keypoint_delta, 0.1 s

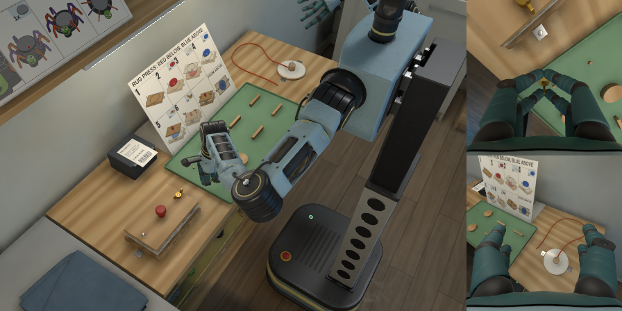R 267 842 1410, -83 56 0, 3 5 100, 112, tips 19 -66 131, 19 66 131, -19 66 131, -19 -66 131. L -73 1067 814, -10 99 4, -35 -7 94, 0, tips 19 6 130, 19 -8 130, -19 -7 131, -19 7 131. Base. Camera 1141, 0 76 65, 100 0 0

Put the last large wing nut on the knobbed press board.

R500500500500500500500500500i500500500m500500500r500500500 L489464470453490505468497504t500482489i500528482m500529481r500471481 B500500500
